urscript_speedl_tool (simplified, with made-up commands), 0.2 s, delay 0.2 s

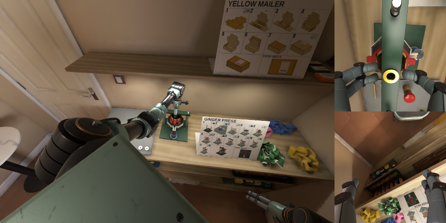R 445 669 17, 17 97 19, -75 0 66, 126, tips 0 -75 146, 12 74 147, -12 74 147. L 66 665 583, 0 100 0, -16 0 -99, 43, tips 0 31 129, 12 -29 131, -12 -29 131. Base. Head 41 48. Camera 1705, 0 74 67, 100 0 0

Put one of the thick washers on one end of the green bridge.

right: speedl(in_tool([0.000, 0.000, 0.000, 0.00, 0.00, 0.00]), a=5)
right: rq_move(0)
right: set_thumb([0.000, 0.000, 0.000])
right: set_index([0.000, 0.000, 0.000])
right: set_middle([0.000, 0.000, 0.000])
left: speedl(in_tool([-0.021, 0.042, -0.082, 0.00, 0.00, -0.09]), a=5)
left: rq_move(169)
left: set_thumb([0.000, 0.000, 0.000])
left: set_index([0.000, 0.000, 0.000])
left: set_middle([0.000, 0.000, 0.000])
set_base([0.000, 0.000, 0.00])
set_head([0.00, 0.00])
